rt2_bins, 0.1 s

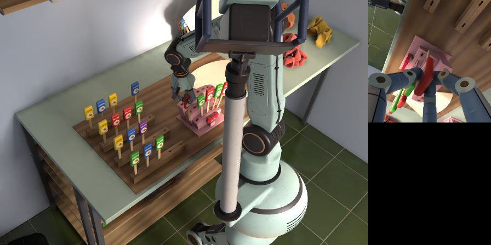R 326 11 222, -1 -22 -98, 100 2 -2, 6, tips 0 -19 146, 6 3 146, -6 3 145. Base. Camera -436 800 1242, 48 -50 -73, -67 -74 6

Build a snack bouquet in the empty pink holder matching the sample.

0 129 123 125 128 128 128 247 128 128 128 128 128 128 128 128 128 128 128 128
